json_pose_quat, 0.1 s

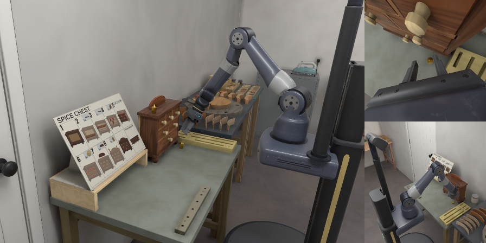R 575 -37 107, 38 36 -85, 64 -77 -3, 41. Base. Camera 75 1302 685, 34 -88 -35, -92 -38 5
{"arm": {"position": [0.575, -0.037, 0.107], "rotation": [0.109, -0.906, -0.325, -0.250], "gripper": 0.041}, "base": [0.000, 0.000, 0.000]}

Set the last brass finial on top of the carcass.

{"arm": {"position": [0.579, -0.041, 0.090], "rotation": [0.095, -0.903, -0.331, -0.255]}}
